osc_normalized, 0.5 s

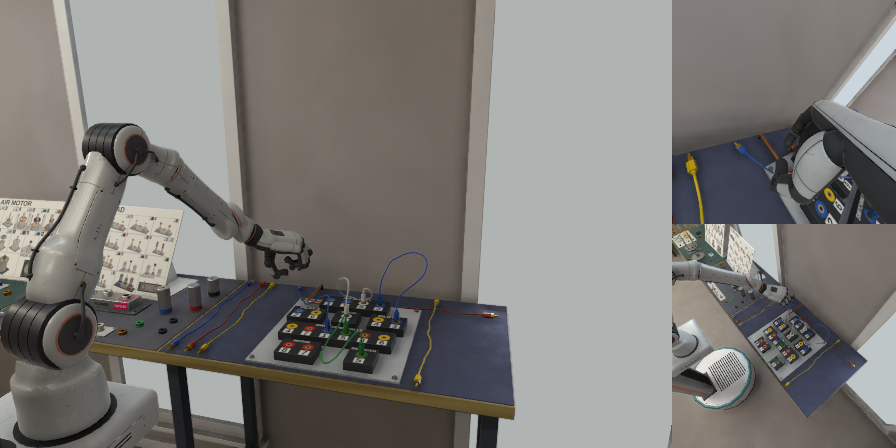R 770 -172 945, 30 -10 -95, 57 -77 27, 11, tips 24 44 154, 25 90 157, 9 61 105, -14 57 94, -30 56 85. Base. Camera -541 -717 1477, 92 28 -26, 29 -96 -2

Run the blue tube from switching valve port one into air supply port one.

[0.327, 0.047, -0.265, 0.362, -0.031, -0.361, 0.84, 0.000, 0.000, 0.000, 0.000, 0.000, 0.000, 0.000, 0.000, 0.000, 0.000, 0.000, 0.000, 0.000, 0.000, 0.000, 0.000, 0.000, 0.000]
